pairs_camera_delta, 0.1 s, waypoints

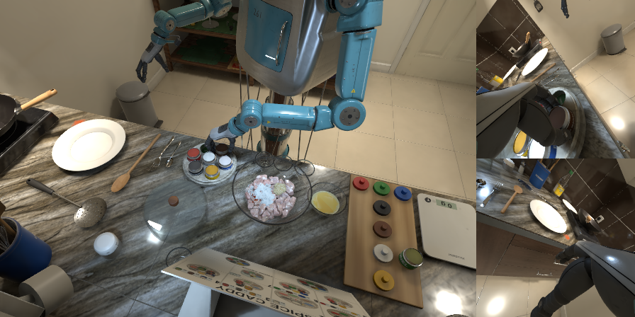R -367 -371 1196, 1 63 78, -79 48 -38, 96, tips 15 -12 123, 21 106 124, 4 106 125. L -60 -35 999, 1 63 78, 99 9 -8, 43, tips 15 -18 125, 24 -75 125, 6 -76 125. Base. Camera 796, -1 -63 -78

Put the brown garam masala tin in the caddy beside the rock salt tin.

R: position x=+0 y=+1 z=+0 | L: position x=+0 y=+1 z=+0 rotation rx=+0.2 ry=-0.2 rz=+0.0 grip=+7 thumb thumb_x=+0 thumb_y=+3 thumb_z=+0 index index_x=+0 index_y=-3 index_z=+0 middle middle_x=+0 middle_y=-4 middle_z=+0 | base forward=+0 left=+0 turn_left=+0.0
